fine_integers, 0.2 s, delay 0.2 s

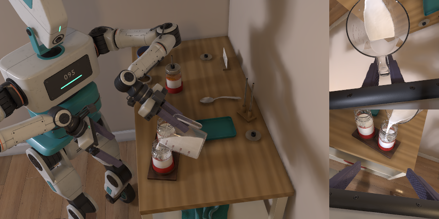R 387 -50 180, 29 45 -84, 84 -54 0, 128. L 580 132 270, 74 28 -61, -35 94 0, 22. Base. Camera 1151 -548 1163, -52 53 -67, 76 64 -8
38663,-4953,17966,-24393,-13341,-7182,12800,58020,13192,27048,-3950,21972,2011,2186,0,0,0

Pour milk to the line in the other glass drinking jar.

38654,-4968,17964,-24393,-13342,-7187,12800,58413,13315,26690,-4021,22350,1943,33,-17,0,0
